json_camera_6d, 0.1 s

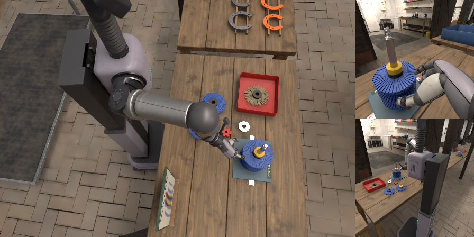R 270 129 990, 76 3 65, 28 88 -38, 43, tips 13 1 104, 12 77 106, 5 36 61, -9 34 54. Base. Camera 1141, -8 -37 -92
{"arm": {"position": [0.270, 0.129, 0.990], "rotation": [0.580, -0.475, -0.662, 0.285, 0.879, -0.381], "gripper": 0.043, "thumb": [0.013, 0.001, 0.104], "index": [0.012, 0.077, 0.106], "middle": [0.005, 0.036, 0.061], "ring": [-0.009, 0.034, 0.054]}, "base": [0.000, 0.000, 0.000]}

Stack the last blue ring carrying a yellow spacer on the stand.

{"arm": {"position": [0.223, 0.104, 1.032], "rotation": [0.557, -0.535, -0.636, 0.383, 0.844, -0.374], "gripper": 0.043, "thumb": [0.013, 0.000, 0.104], "index": [0.012, 0.078, 0.106], "middle": [0.005, 0.036, 0.062], "ring": [-0.009, 0.034, 0.055]}, "base": [0.000, 0.000, 0.000]}
